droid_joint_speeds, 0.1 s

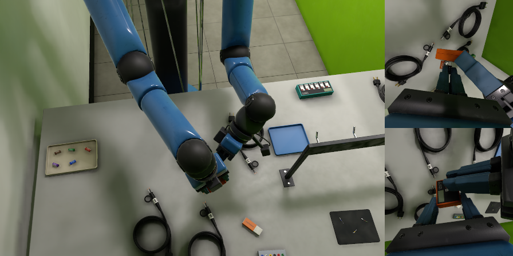R joints -25 49 56 16 -101 5, 624 101 162, -5 27 -96, -39 88 27, 54. L joints 1 14 107 34 -94 -114, 577 99 160, 37 -55 -75, 70 -36 61, 9. Torso joints 699. Base. Camera 907 10 991, -48 5 -87, 9 100 1

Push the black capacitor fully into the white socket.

[0.00, 0.00, 0.00, 0.00, 0.00, 0.00, 0.53, 0.01, -0.02, -0.01, 0.01, 0.02, -0.03, 1.00, 0.000, 0.000, 0.000, 0.00]
